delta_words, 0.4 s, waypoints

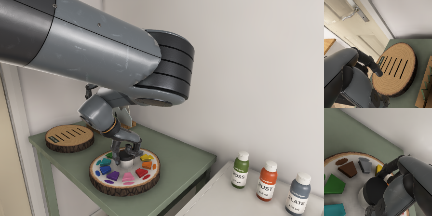R -107 398 611, -1 100 0, 84 1 55, 30, tips 17 13 123, 26 74 124, 6 45 64, -14 43 57. L -268 278 839, 0 100 0, 97 0 23, 24, tips 16 -19 123, 26 -74 125, 6 -44 75, -13 -40 66. Camera 453, 1 33 95, 100 -3 0

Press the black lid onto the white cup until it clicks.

R left 1 tipaway 0 open 11t500491500i501511500m500500503r500499503 L right 0 open 1t500500500i500501500m500500500r500500500
